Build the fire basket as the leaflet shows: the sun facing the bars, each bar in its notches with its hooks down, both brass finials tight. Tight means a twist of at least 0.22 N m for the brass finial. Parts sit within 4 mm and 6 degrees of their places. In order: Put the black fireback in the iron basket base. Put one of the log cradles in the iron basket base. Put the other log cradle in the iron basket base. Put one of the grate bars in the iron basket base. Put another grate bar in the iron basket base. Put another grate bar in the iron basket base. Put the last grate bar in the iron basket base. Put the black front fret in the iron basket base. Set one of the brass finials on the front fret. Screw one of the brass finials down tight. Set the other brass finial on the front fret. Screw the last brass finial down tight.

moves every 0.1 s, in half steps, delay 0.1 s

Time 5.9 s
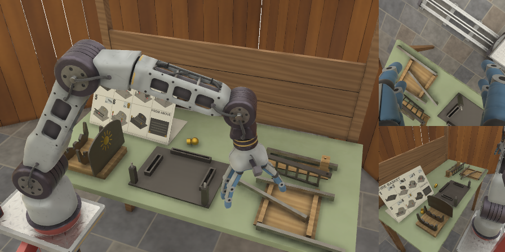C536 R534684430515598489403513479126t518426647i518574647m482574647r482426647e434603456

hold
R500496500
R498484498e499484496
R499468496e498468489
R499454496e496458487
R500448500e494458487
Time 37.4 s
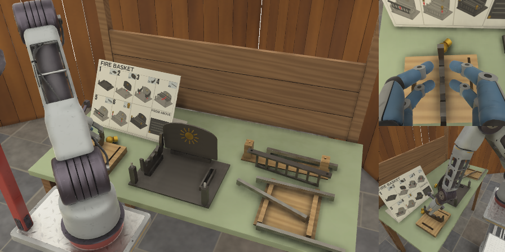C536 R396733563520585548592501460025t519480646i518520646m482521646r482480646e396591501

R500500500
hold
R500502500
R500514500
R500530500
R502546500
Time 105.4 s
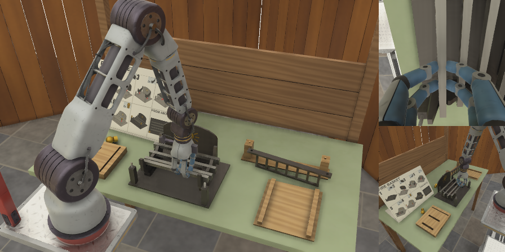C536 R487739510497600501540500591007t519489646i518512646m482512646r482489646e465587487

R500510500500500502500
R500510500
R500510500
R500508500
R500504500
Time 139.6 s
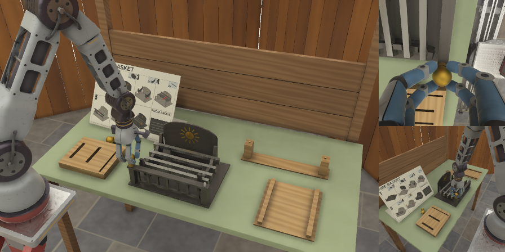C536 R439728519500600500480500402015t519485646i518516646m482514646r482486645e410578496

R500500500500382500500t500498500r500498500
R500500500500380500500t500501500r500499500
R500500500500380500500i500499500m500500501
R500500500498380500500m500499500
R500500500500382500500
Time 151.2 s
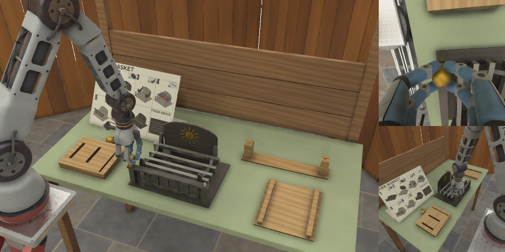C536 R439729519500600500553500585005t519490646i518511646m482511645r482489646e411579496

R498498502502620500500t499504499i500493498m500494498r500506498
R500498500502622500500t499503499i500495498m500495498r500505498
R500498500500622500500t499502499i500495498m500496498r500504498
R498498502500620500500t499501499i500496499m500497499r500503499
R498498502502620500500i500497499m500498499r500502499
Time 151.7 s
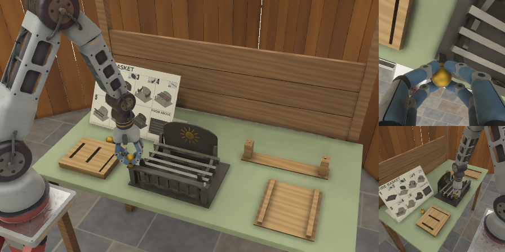C536 R439729519500600500600500491006t519489646i518512646m482512646r482489646e411579496

R500498502502620500500t499500500i500498499m500498500r500501500
R500498502500620500500t500501500i500497499m500497500r500502500
R500498502500620500500t500502499i500496498m500496499r500503499
R500498502502622500500
R500498500502622500500t499501500i500496499m500497499r500501499
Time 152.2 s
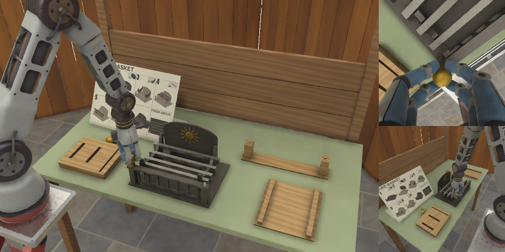C536 R439729519500600500537500407008t519489646i518513646m482513646r482489646e410579496

R500498500500620500500t499500500i500497499m500498499
R500498502500620500500t499501500r500501500
R500498502500612500500i500498500r500501500
R500498502500572500500m500499500
R500498502500528500500i500499500r500500499
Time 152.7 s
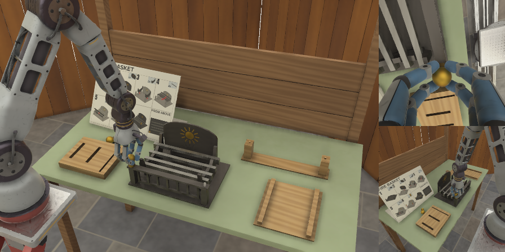C536 R439729519500600500438500421008t519489647i518513647m482513646r482488646e411579496

hold
hold
R500500500500500500500t499501500
hold
Rr500501500
hold
R500500500
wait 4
R500500500500498500500t499500499i500499499m500500499r500499500
R500498502500494500500t499496500i500503500m500503500r500497501
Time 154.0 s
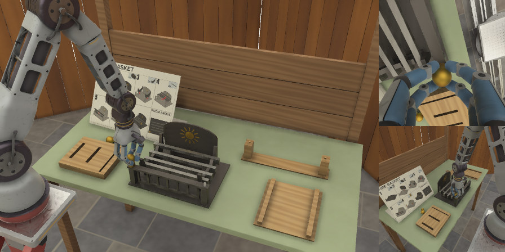C536 R439729519500600500434500425009t519489647i518513647m482513647r482487646e411579496

R500498502500490500500t500492500i500506500m500506500r500494500
R498498500500484500500t500492500i500506500m500506500r500494500
R498500500500468500500t500494500i500505499m500505500
R500500500500448500500t500498500
R500500500500420500500i500501500
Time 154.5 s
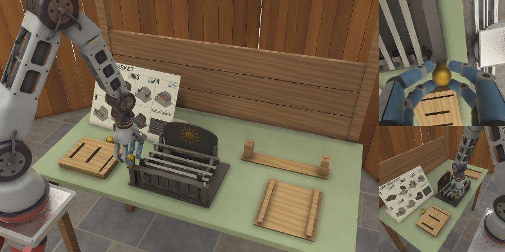C536 R439729520500600500450500414024t519480647i518519646m482519646r482481646e410579496

R500500500500396500500
R500500500500384500500
R500500500500380500500
R500500500500380500500
R500500500500380500500
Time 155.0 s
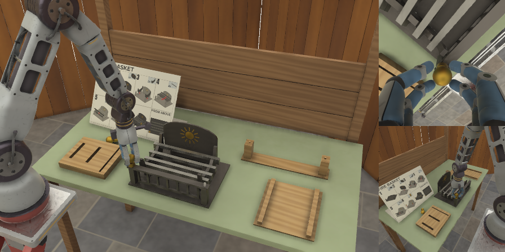C536 R439729520500600500544500410024t519480647i518520647m482520646r482480646e410579496

R500500500500380500500
R500500500500380500500
R500500500500380500500
R500500500500380500500
R500500500500382500500
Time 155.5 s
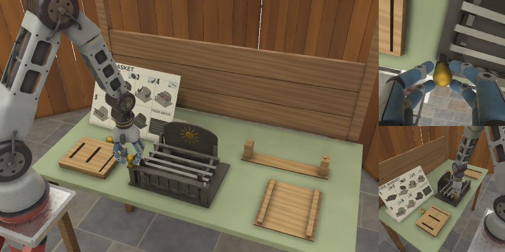C536 R439729520500600500600500498024t519480647i518520647m482520646r482480646e410579496

R500502500500382500500
R500502500500380500500
R500500500500380500500
R500500500498380500500
R500500500498380500500
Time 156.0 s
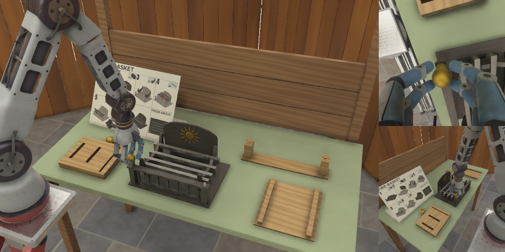C536 R439729520500600500548500588024t519480647i518520647m482520646r482480646e411579496

R500500500500380500500
R502500500500380500500
R500500500500380500500
R500500500500380500500
R500500500500380500500
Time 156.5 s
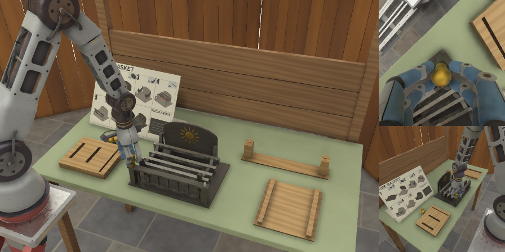C536 R439729520500600500443500582024t519480647i518520647m482520646r482480646e411579496

R500500500500380500500
R500500500500380498500
R500500500500380498500
R500500500498380500500
R500500500498390500500
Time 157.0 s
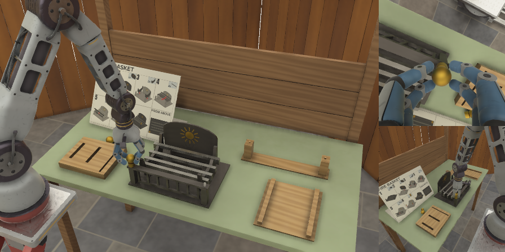C536 R439729520500600500400500498024t519480647i518520647m482520646r482480646e411579496

R500500500500430500500
hold
R500500500500496500500
hold
Rt500502500i500498500m500499500r500501500
R500500500500504500500t500505500i500495500m500495500r500505500
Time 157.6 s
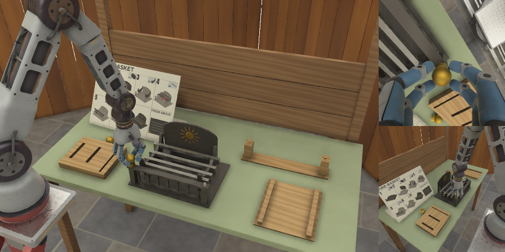C536 R439729520500600500415500447024t519480647i518520647m482520646r482480646e411579496

R500500500500510500500t500505500i500495500
R500500500500528500500t500505500i500495500m500495500r500505500
R500500500500552500500t500504500i500496500m500495500r500504500
R500500500500582500500t500504498i500494498m500495498r500505498
R500500500500606500500t500506497i500491496m500492497r500508497
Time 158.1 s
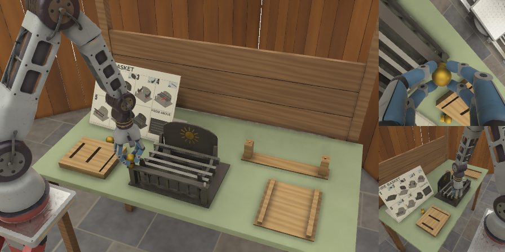C536 R439729520500600500406500466013t519485647i518515647m482515647r482486647e411579496

R500500500500618500500
R500500500500620500500t500507497i500492496m500493497r500508497
R500498500502620500500t500508496i500489495m500490495r500510495
R500498500502620500500t500509496i500487494m500488495r500513494
R500498500500620500500t499510495i500485493m500487494r500515493
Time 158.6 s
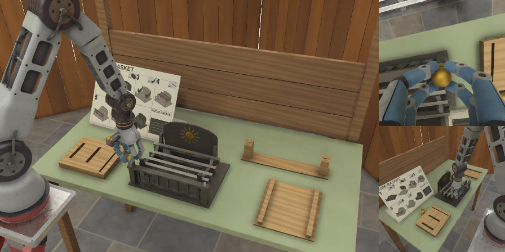C536 R439729520500600500423500564008t519488645i518512645m482511645r482488645e411579496

R500498500500620500500t499511495i500484492m500485493r500516492
R498496500500622500500
R498496500502622500500
R498496500502620500500
R498496500500620502500
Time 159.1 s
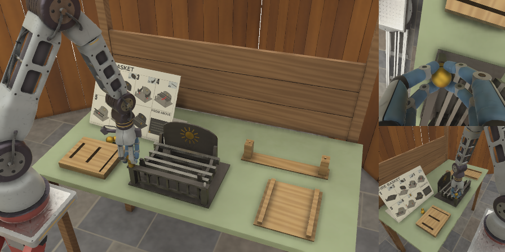C536 R439729519501600500522500597006t519489645i518511645m482511645r482489645e411579496

R498496500500620502500
R498496502500622500500
R498496502502622500500
R498496502502620500500
R500496502500620500500
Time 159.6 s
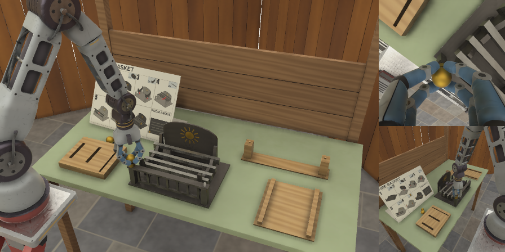C536 R439729519500600500594500534006t519489645i518511645m482511645r482489645e411579496

R500496502500620500500
R500496502500622500500
R500496502500622500500
R500496502500620500500
R500496502502620498500
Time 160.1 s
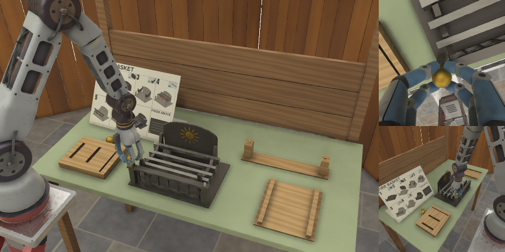C536 R439729519500600500565500424006t519489645i518511645m482511645r482490644e411579497

R500494502502620498500
R500494502500622500500
R500496502500622500500
R500494502500612500500
R500494502500572500500
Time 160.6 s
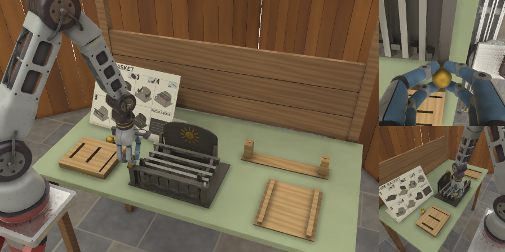C536 R439730519500600500461500408006t519489645i518511645m482511645r482490644e411579497

hold
hold
hold
R500500500500500500500
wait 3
R500496500500498500500t500506497i500490496m500491496r500509496
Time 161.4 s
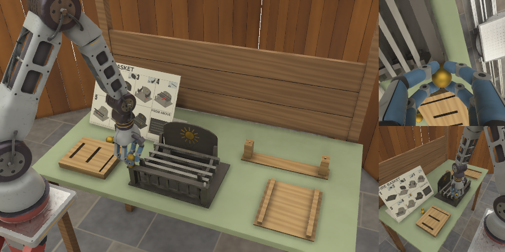C536 R439730519500600500434500425006t519489645i518511645m482510644r482490644e411579497

R500494502500494500500t500501500i500498500m500498500r500502500
R500494502500490500500t500499500i500501500m500501500r500499500
R500496502500486500500
R500496500500470500500t500499499i500500499m500501499r500500499
R500496500500448500500i500500499r500500499
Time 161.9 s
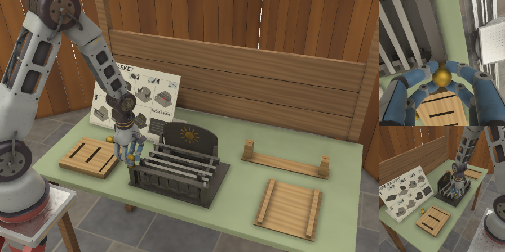C536 R439729520500600500441500419011t519488645i518514646m482512645r482487645e411579497

R500498500500418500500t499496500i500502499m500503500r500497500
R500498500500394500500m500503500r500497499
R500498500500382500500t499496500i500501499m500503500
R500500500500380500500t500499500m500502500r500499500
R500500500500378500500t500501500i500499499
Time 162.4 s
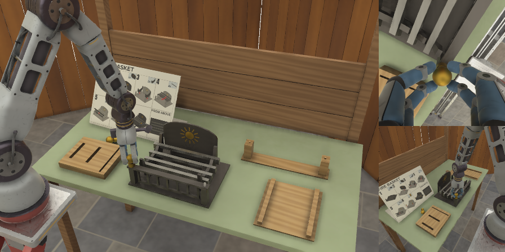C536 R439729520500600500523500403018t518483645i518517645m482516645r482484644e411579496

R500500500500378500500r500501500
R500500500500380500500i500499500m500499500r500501500
R500500500500380500500
R500500500500380500500
R500500500500380500500
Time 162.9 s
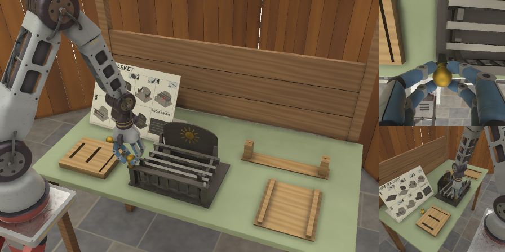C536 R439729520500600500597500478016t518484645i518516645m482516645r482484645e411579496

R500500500500380500500m500499499
R500500500500378500500
R500500500500378500500m500498499
R500500500500380500500
R500500500498380500500
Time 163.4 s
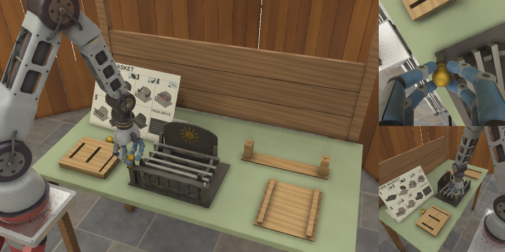C536 R439729519500600500564500577016t518484645i518516645m482515644r482484645e411579496

R500500502498380500500m500499500
R500500502500380500500
R500500500500378500500
R500500500500378500500
R500500500500380500500
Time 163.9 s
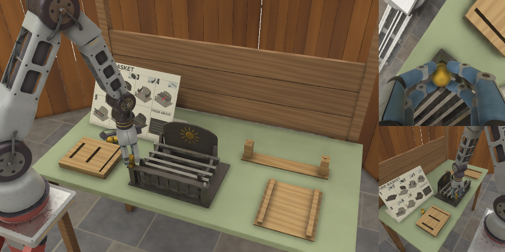C536 R439729520500600500460500591016t518484645i518516645m482515644r482484645e411579496

R500500500500380500500m500501500
R500500500500380498500
R500500500498380498500t501500500
R500500500498386500500
R500502500500428500500
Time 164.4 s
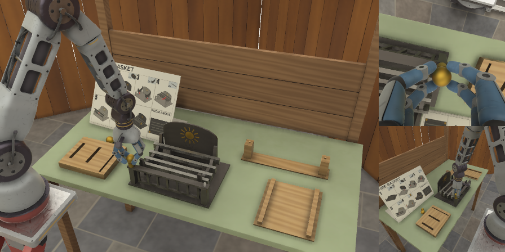C536 R439729520501600500400501506016t519484645i518516645m482515644r482484645e411579496

R500500500500474500500
R500500500500496500500t499500500
hold
R500500500
Rt500498501i500502502m500503502r500498502
R500498500t500502501i500499502m500500502r500501502
R500496498500502500500t500497502m500499502
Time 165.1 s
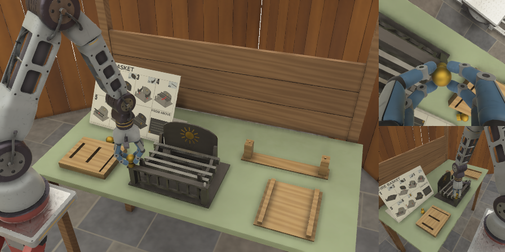C536 R439729520500600500401500484017t519484645i518516645m482516645r482484645e411579496

R500496498500504500500t500498501i500496501m500497501r500504501
R500500500500510500500i500495500m500495500r500505500
R500500500500530500500t500503499i500496499m500497499r500504499
R500500500500550500500t500510497i500489495m500490496r500511495
R500500500500574500500t500515494i500482491m500483491r500518491
